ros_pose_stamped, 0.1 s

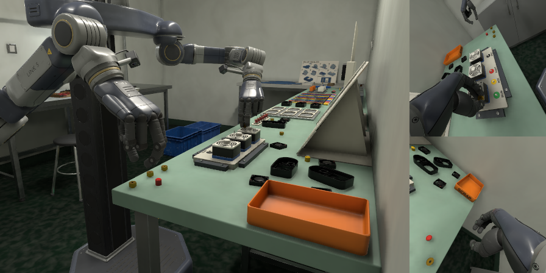R 450 -415 100, 0 0 -100, 100 0 0, 23, tips 15 28 124, 24 66 126, 6 66 125, -10 40 66, -22 39 59. L 463 85 69, 0 0 -100, -30 95 0, 6, tips 16 -36 124, 25 -58 125, 6 -56 125, -10 -43 56, -22 -42 51. Base. Camera 775 -791 267, -45 85 -26, 88 47 0
right_pose: {position: {x: 0.4499, y: -0.4152, z: 0.1000}, orientation: {x: -0.707, y: -0.707, z: 0.002, w: 0.000}}
right_gripper: {position: 0.0233}
right_thumb: {thumb_x: 0.0152, thumb_y: 0.0277, thumb_z: 0.1243}
right_index: {index_x: 0.0239, index_y: 0.0662, index_z: 0.1256}
right_middle: {middle_x: 0.0064, middle_y: 0.0658, middle_z: 0.1255}
right_ring: {ring_x: -0.0097, ring_y: 0.0404, ring_z: 0.0661}
right_little: {little_x: -0.0217, little_y: 0.0394, little_z: 0.0592}
left_pose: {position: {x: 0.4628, y: 0.0854, z: 0.0692}, orientation: {x: -0.153, y: 0.988, z: -0.001, w: 0.001}}
left_gripper: {position: 0.0058}
left_thumb: {thumb_x: 0.0163, thumb_y: -0.0361, thumb_z: 0.1240}
left_index: {index_x: 0.0246, index_y: -0.0578, index_z: 0.1254}
left_middle: {middle_x: 0.0062, middle_y: -0.0561, middle_z: 0.1246}
left_ring: {ring_x: -0.0100, ring_y: -0.0429, ring_z: 0.0560}
left_little: {little_x: -0.0217, little_y: -0.0417, little_z: 0.0511}
base: {forward: 0.0000, left: 0.0000, turn_left: 0.000}

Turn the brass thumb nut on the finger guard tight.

right_pose: {position: {x: 0.4501, y: -0.4151, z: 0.0999}, orientation: {x: -0.707, y: -0.707, z: 0.002, w: 0.000}}
right_gripper: {position: 0.0234}
right_thumb: {thumb_x: 0.0149, thumb_y: 0.0276, thumb_z: 0.1243}
right_index: {index_x: 0.0237, index_y: 0.0663, index_z: 0.1253}
right_middle: {middle_x: 0.0064, middle_y: 0.0663, middle_z: 0.1254}
right_ring: {ring_x: -0.0097, ring_y: 0.0404, ring_z: 0.0665}
right_little: {little_x: -0.0214, little_y: 0.0389, little_z: 0.0601}
left_pose: {position: {x: 0.4629, y: 0.0854, z: 0.0697}, orientation: {x: -0.140, y: 0.990, z: 0.000, w: 0.001}}
left_gripper: {position: 0.0000}
left_thumb: {thumb_x: 0.0153, thumb_y: -0.0491, thumb_z: 0.1190}
left_index: {index_x: 0.0223, index_y: -0.0475, index_z: 0.1217}
left_middle: {middle_x: 0.0062, middle_y: -0.0531, middle_z: 0.1226}
left_ring: {ring_x: -0.0101, ring_y: -0.0432, ring_z: 0.0558}
left_little: {little_x: -0.0213, little_y: -0.0417, little_z: 0.0510}
base: {forward: -0.0001, left: 0.0001, turn_left: 0.000}
